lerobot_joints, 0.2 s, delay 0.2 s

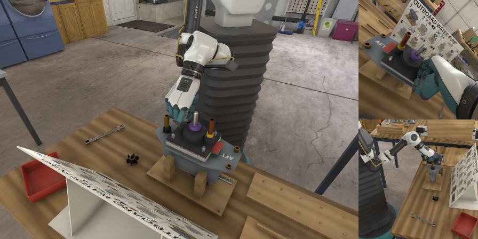R joints 7 9 109 -15 -87 40, 444 -343 192, 0 0 -100, 74 -67 0, 3, tips 19 33 106, 18 59 108, 7 43 71, -10 40 64, -21 39 57. Torso joints 450. Base. Camera 890 -466 562, -77 18 -61, 22 98 1
{"j1.pos": 6.6, "j2.pos": 9.4, "j3.pos": 108.8, "j4.pos": -15.4, "j5.pos": -87.3, "j6.pos": 40.3, "grip.pos": 3, "thumb_x.pos": 18.7, "thumb_y.pos": 33.1, "thumb_z.pos": 106.1, "index_x.pos": 18.4, "index_y.pos": 59.0, "index_z.pos": 107.7, "middle_x.pos": 6.7, "middle_y.pos": 43.3, "middle_z.pos": 70.8, "ring_x.pos": -10.0, "ring_y.pos": 40.0, "ring_z.pos": 63.5, "little_x.pos": -21.3, "little_y.pos": 39.2, "little_z.pos": 56.9, "t1.pos": 449.6, "forward.pos": 0.0, "left.pos": 0.0, "turn_left.pos": 0.0}

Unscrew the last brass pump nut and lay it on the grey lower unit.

{"j1.pos": 16.0, "j2.pos": 1.2, "j3.pos": 94.9, "j4.pos": -36.6, "j5.pos": -101.0, "j6.pos": 69.9, "grip.pos": 0, "thumb_x.pos": 17.3, "thumb_y.pos": 35.5, "thumb_z.pos": 106.8, "index_x.pos": 18.1, "index_y.pos": 56.7, "index_z.pos": 108.1, "middle_x.pos": 5.7, "middle_y.pos": 43.3, "middle_z.pos": 74.0, "ring_x.pos": -10.0, "ring_y.pos": 40.1, "ring_z.pos": 65.7, "little_x.pos": -21.3, "little_y.pos": 39.3, "little_z.pos": 60.0, "t1.pos": 449.6, "forward.pos": 0.0, "left.pos": 0.0, "turn_left.pos": 0.0}
